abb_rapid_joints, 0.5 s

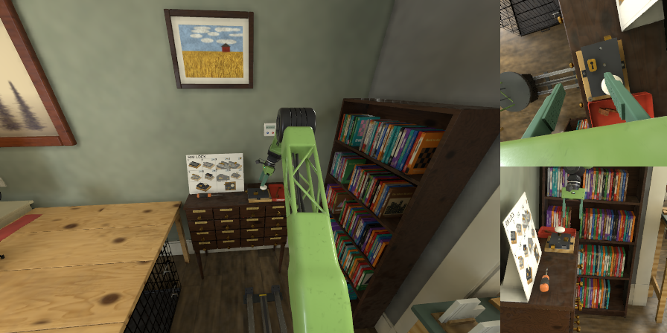R joints 18 45 81 25 58 -110, 952 -196 157, 7 36 -93, 98 -21 -1, 70. Torso joints 632. Camera 28 168 744, 86 -26 -43, -29 -96 0
MoveAbsJ [17.8,45.5,81.4,25.0,58.4,-110.2], vmax, fine, tool0;
g_MoveTo 69.6;
Set_torso [631.9];

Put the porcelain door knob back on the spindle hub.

Stop;
